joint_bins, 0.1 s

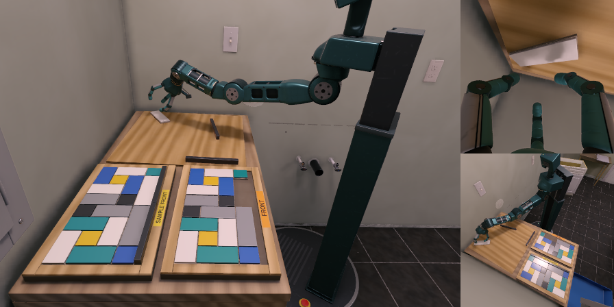R joints -10 72 36 -34 -72 -78, 822 89 94, 60 24 -76, -25 96 11, 68, tips 0 -43 153, 37 21 153, -36 21 153. Torso joints 485. Base. Camera -156 1027 565, 45 -75 -49, -84 -54 6

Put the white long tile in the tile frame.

128 128 127 125 136 117 119 128 128 128 128 128 128 128 128 128 128 128 128 128
